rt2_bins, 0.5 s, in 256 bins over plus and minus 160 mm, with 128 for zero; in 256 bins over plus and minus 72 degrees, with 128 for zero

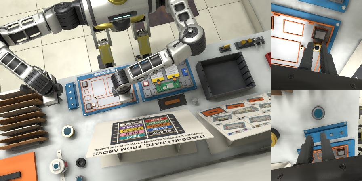R 340 -346 80, 0 0 -100, -100 0 0, 16. L 392 -69 30, 0 0 -100, 100 -1 0, 15. Base. Camera 668 -67 989, -29 5 -96, 25 97 -2

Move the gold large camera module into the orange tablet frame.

0 128 128 128 128 128 128 217 129 129 125 128 128 128 229 128 128 128
